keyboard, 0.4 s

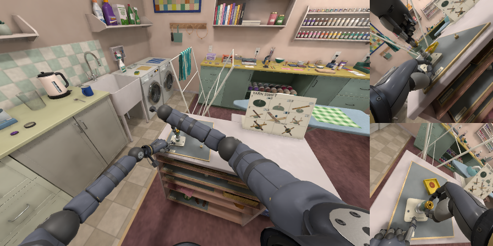R -46 513 549, 0 100 0, 53 0 85, 13, tips 14 27 124, 16 67 125, 7 43 64, -10 41 57, -22 41 52. L -112 627 480, 25 92 31, -56 40 -73, 0, tips 33 -78 95, 29 -110 121, 6 -40 64, -9 -37 59, -22 -37 54. Base. Head -17 40. Camera 630, 0 64 77, 100 0 0

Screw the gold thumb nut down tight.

R> f1 q42 z5 thumb 0 -3 0 index 0 2 0 middle 0 0 4 ring 0 0 2 little 1 0 2
